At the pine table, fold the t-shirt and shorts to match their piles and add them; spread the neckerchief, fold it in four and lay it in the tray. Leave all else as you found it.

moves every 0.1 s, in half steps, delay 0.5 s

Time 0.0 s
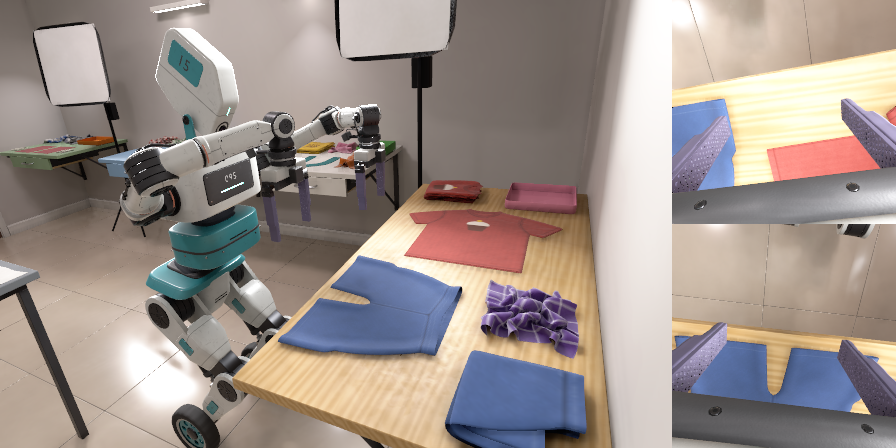C522 R462601498500600500549500587128e401545456 L519609562500600500549500587128e492553631

hold
B500500502
B500500508
B500500516
B500500525
L500500502 B500500533
R501500502 B500500540
B500500547
B500500553
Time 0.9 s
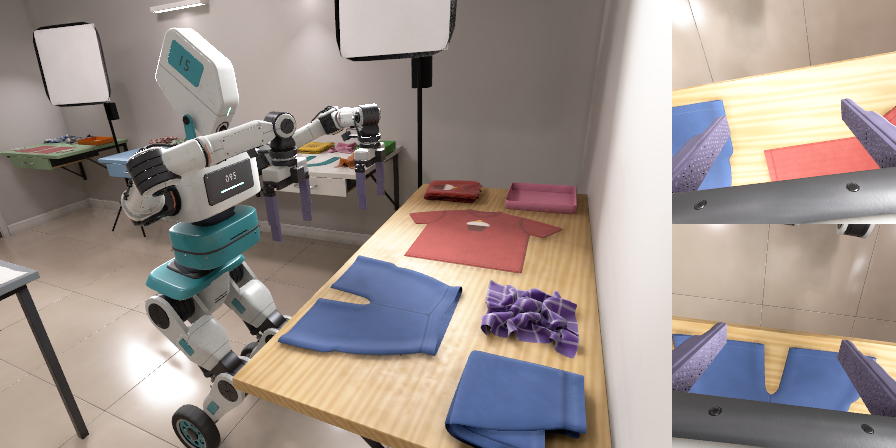C522 R463601499500600500548500588128e402545456 L519609564500600500548500588128e492553632

L500500502 B500500559
B500500564
B500500569
B500500573
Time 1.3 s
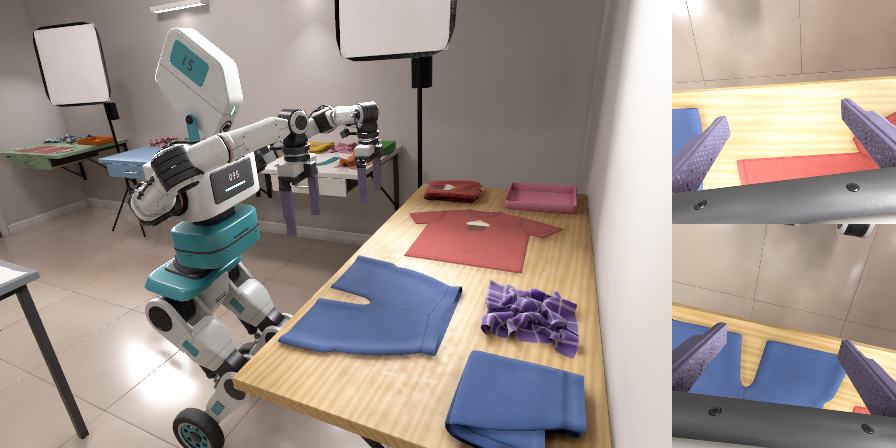C522 R471601509500600500538500593128e413545459 L519609580500600500538500593128e485553643

B500500576
L500500502 B500500578
B500500580
R500500502 B500500581
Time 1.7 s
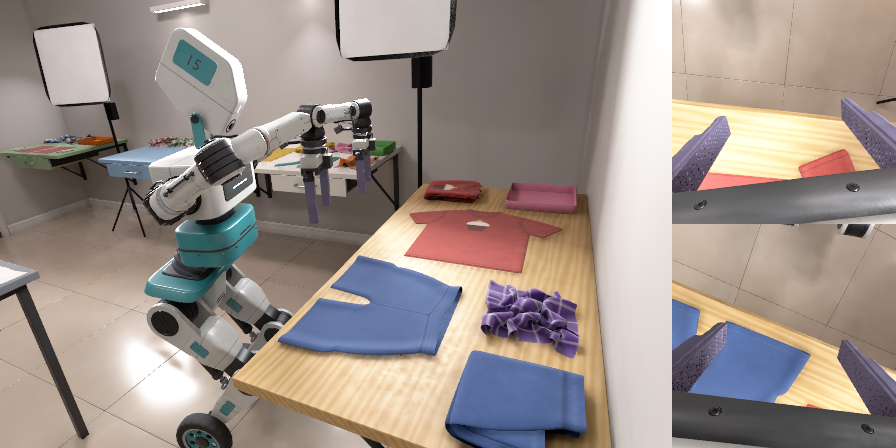C522 R482601530500600500517500599128e439545470 L514609610500600500517500599128e466553666

B500500580
B500500579
B500500577
B500500575
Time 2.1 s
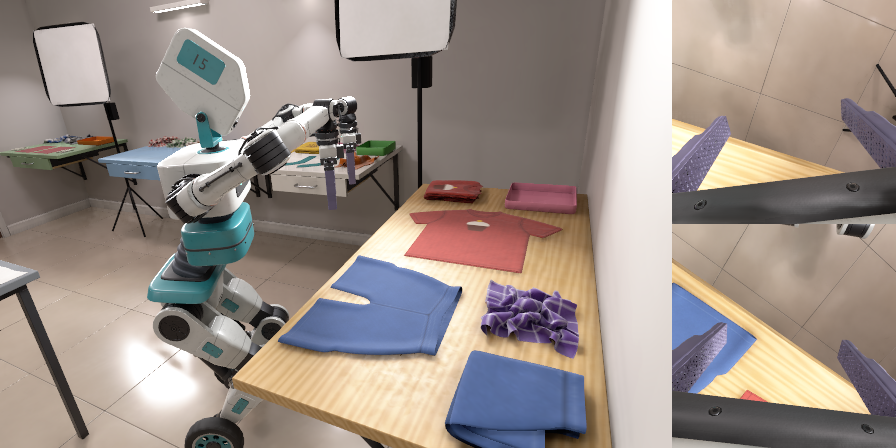C522 R489601556500600500493500600128e462545487 L501609641500600500493500600128e441553684

B500500572
B500500567
B500500562
L502500499 B500500557
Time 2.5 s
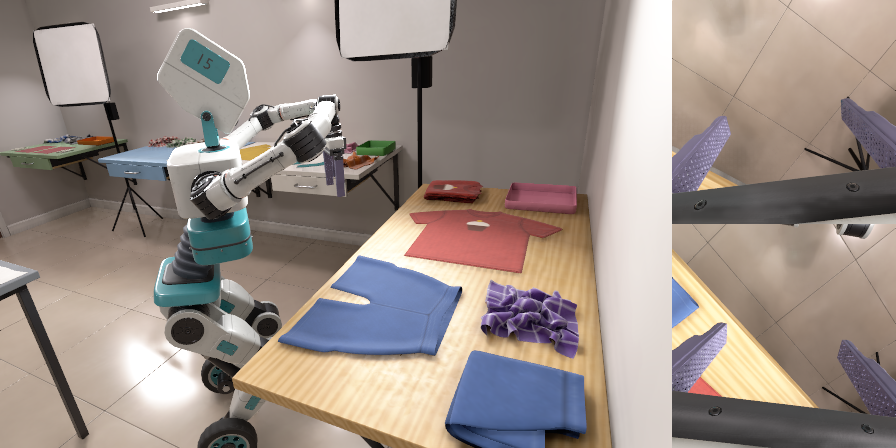C522 R490601583500600500468500595128e480545510 L481609669500600500469500595128e411553695

R500500498 B500500551
B500500544
B500500537
B500500529
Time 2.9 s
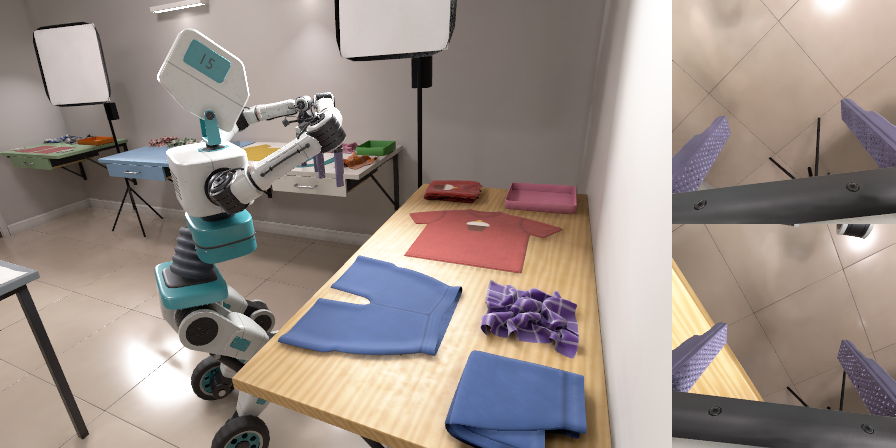C522 R485601606500600500449500586128e491545532 L458609687500600500449500586128e385553699

B500500522
R502500499 B500500514
L502500499
hold
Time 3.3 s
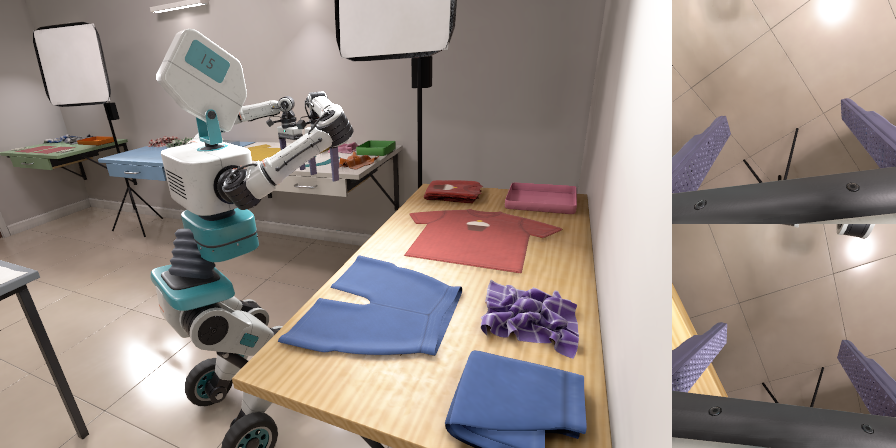C522 R479601620500600500437500578128e495545548 L441609697500600500438500578128e367553698

hold
hold
hold
B502500500
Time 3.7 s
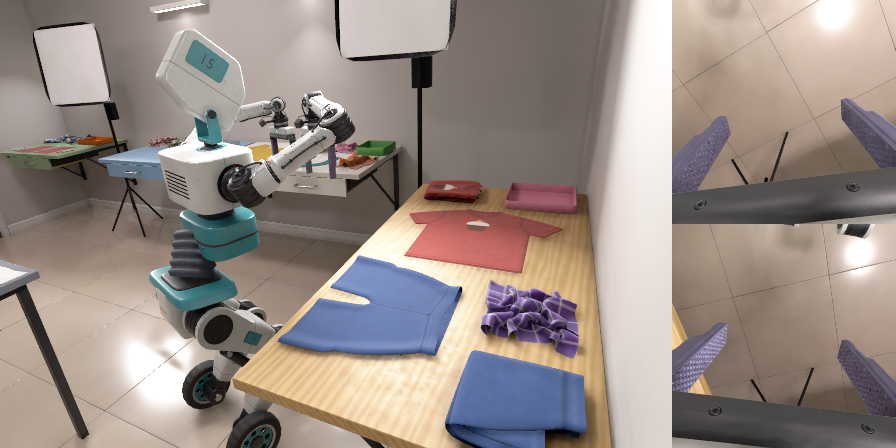C522 R477601625500600500434500575128e496545553 L435609700500600500434500575128e361553697

B509500500
B520500500
B532500500
B542500500
B550500500
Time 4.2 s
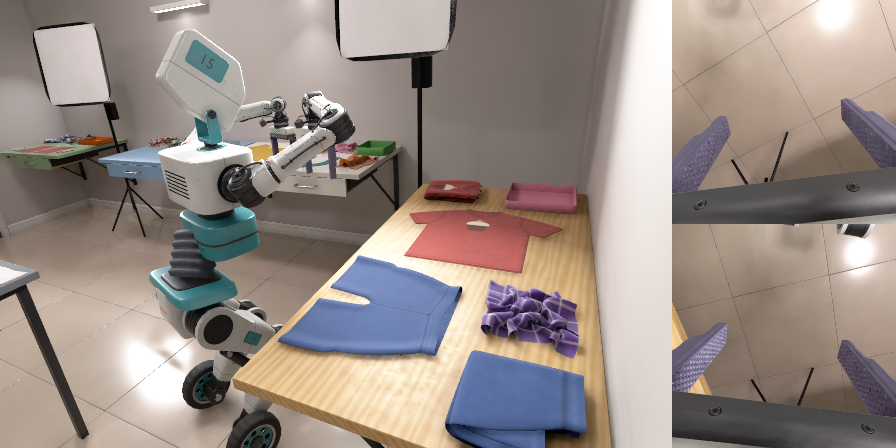C522 R477601625500600500434500575128e497545553 L436609700500600500434500575128e362553697

B557500500
B561500500
B564500500
B564500500
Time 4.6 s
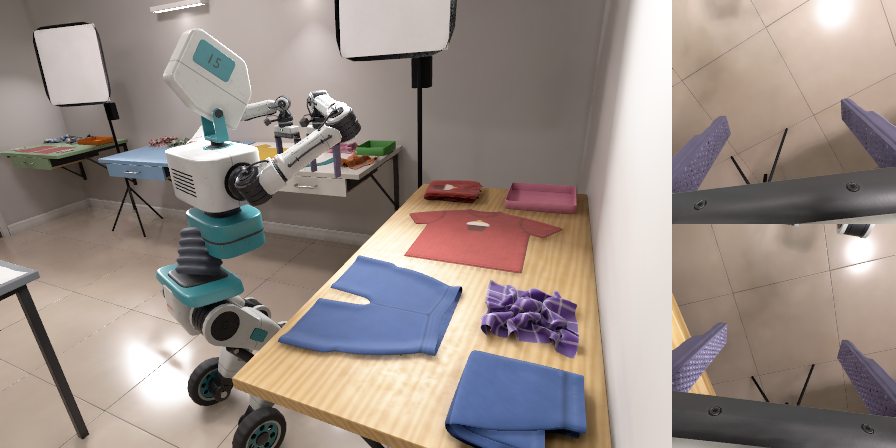C522 R485601631500600500434500575128e506545561 L444608706500600500434500575128e372553706

B563500500
B560500500
B554500500
B547500500
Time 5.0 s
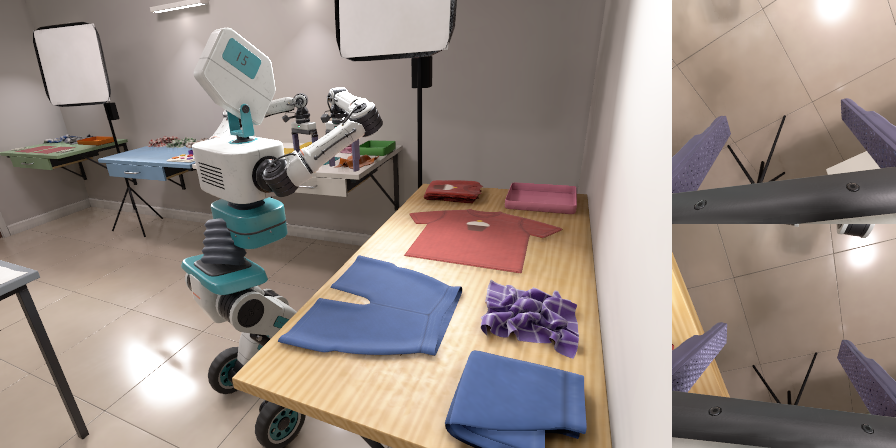C522 R505601648500600500434500575128e527545579 L463609724500600500434500575128e392553724

B538500500
B528500500
B517500500
B507500499
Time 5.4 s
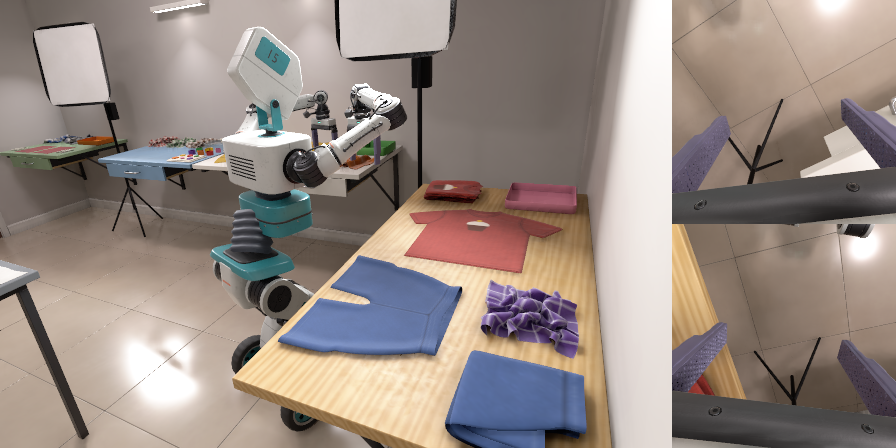C522 R523601665500600500434500575128e542545593 L482609740500600500434500575128e408553737

B504500489
B508500472
L504500499 B513500457
R504502499 B516499451
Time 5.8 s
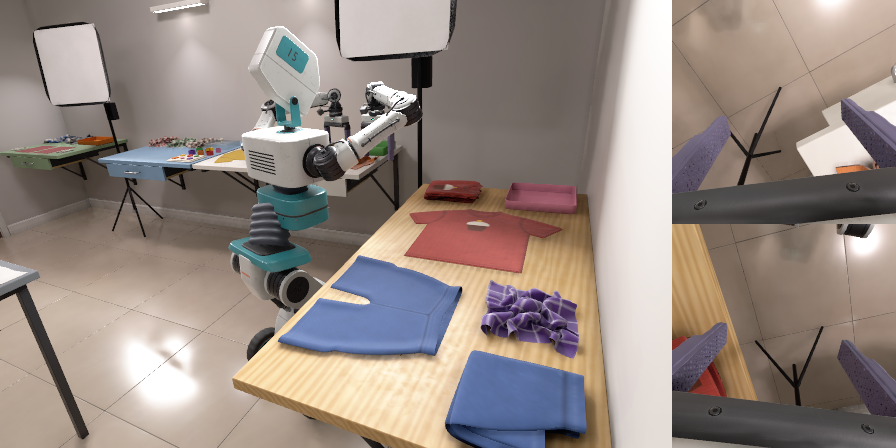C522 R537601676500600500434500575128e556545605 L495609752500600500434500575128e421553749

B515499455
B510500468
hold
L496500501
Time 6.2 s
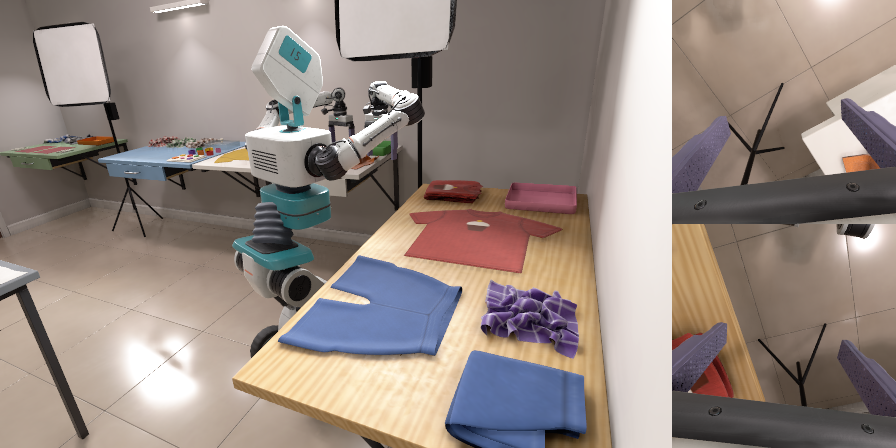C522 R542601673500600500438500579128e557545599 L505608751500600500439500579128e434553753

R498498501
hold
hold
hold
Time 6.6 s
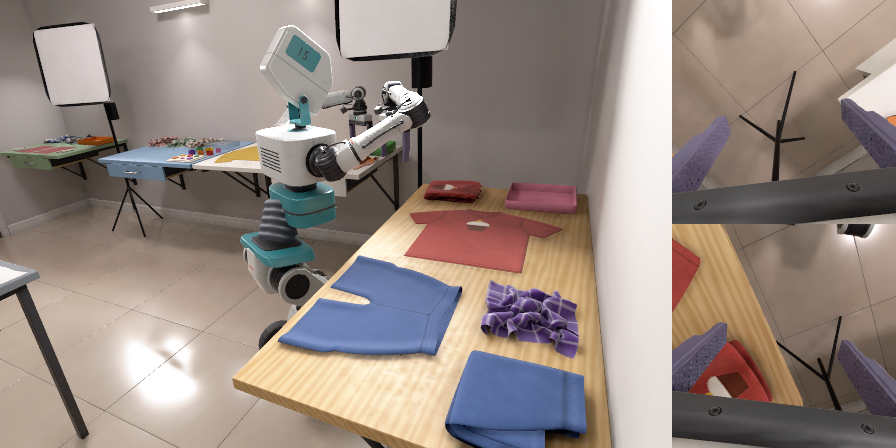C522 R552601664500600500448500586128e558545590 L525609745499600500448500586128e451553756

B500500499
B502500493
B506500481
B510500468
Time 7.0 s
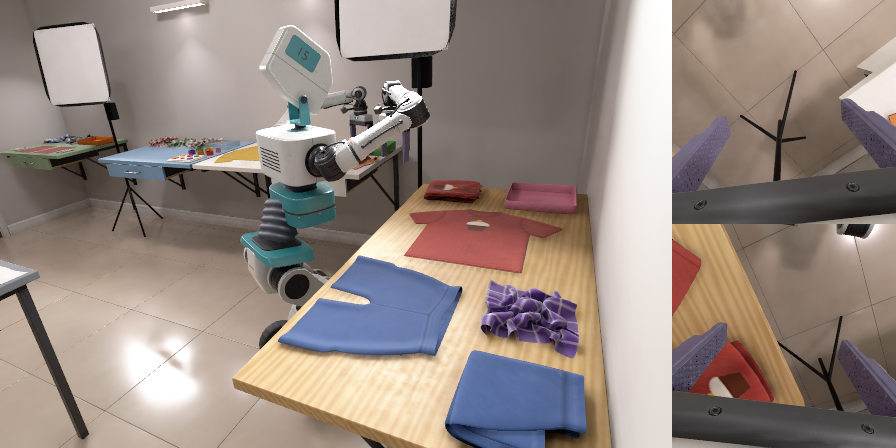C522 R551601665500600500448500585128e558545591 L523609745500600500448500585128e450553756

R502502499 L502502499 B514499456
L502500499 B516499447
B519499439
R500500498 L500500498 B521499432
B522499427
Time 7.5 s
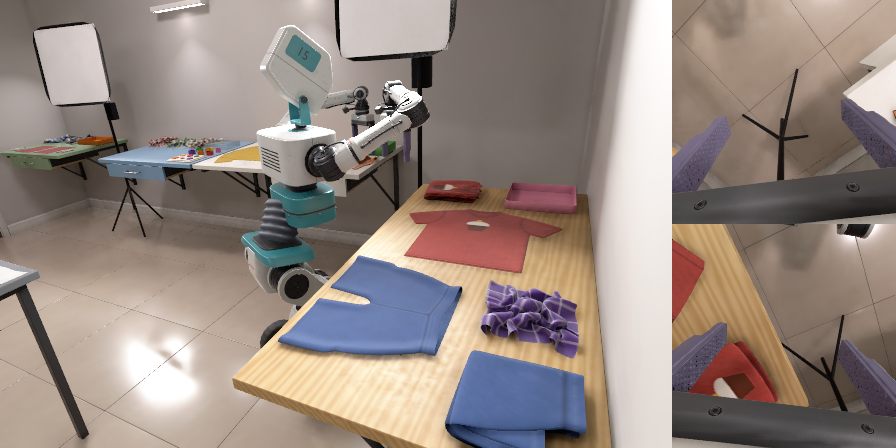C522 R554600661500600500451500587128e558545586 L529609743500600500451500587128e459553757

B522498426
B522498426
B521499428
B520499433
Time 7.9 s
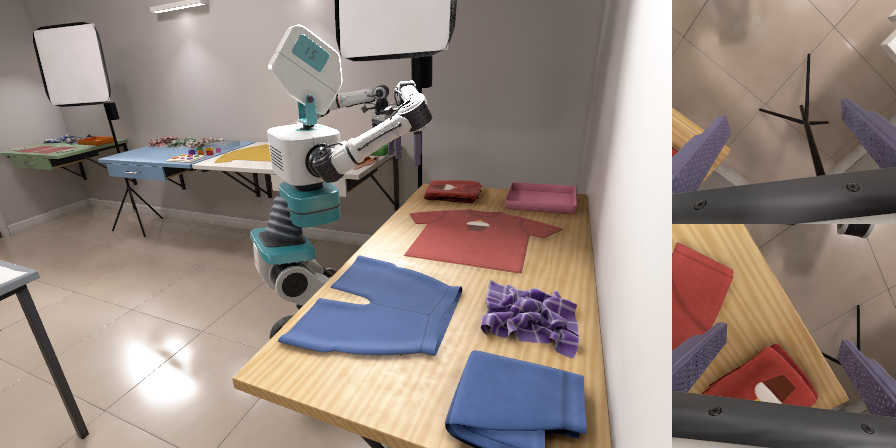C522 R563601648500600500465500593128e556545574 L551609733500600500465500594128e481553757

B518499440
B516499449
B513499459
B509500470
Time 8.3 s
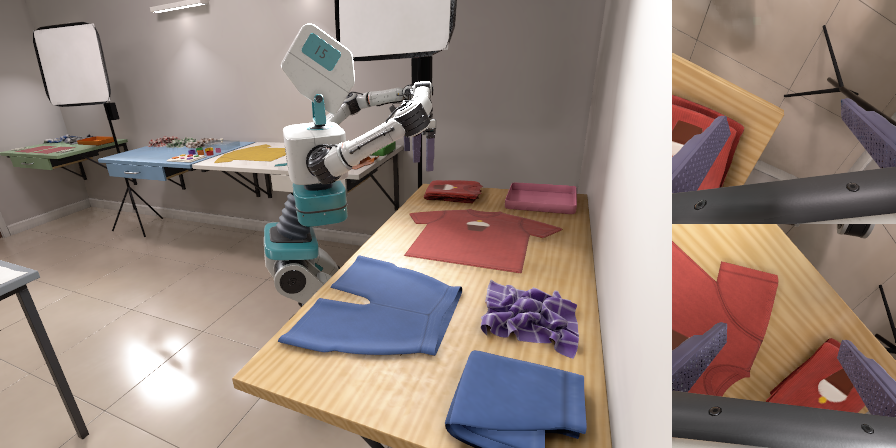C522 R574601622500600500490500599128e547545550 L584609707500600500490500599128e527553747

R500500502 L500500502 B505500482
R499498504 L499500504
hold
hold
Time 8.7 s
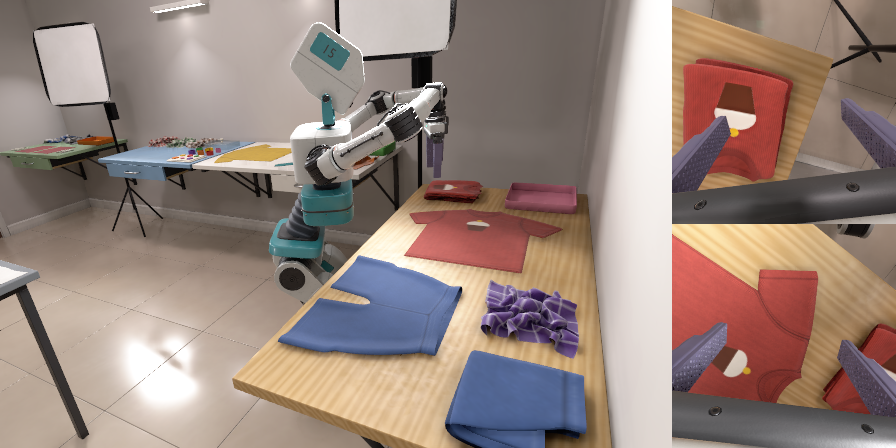C522 R578601603500600500507500600128e540545538 L603609685500600500507500600128e551553735

hold
hold
B501500498
B504500489
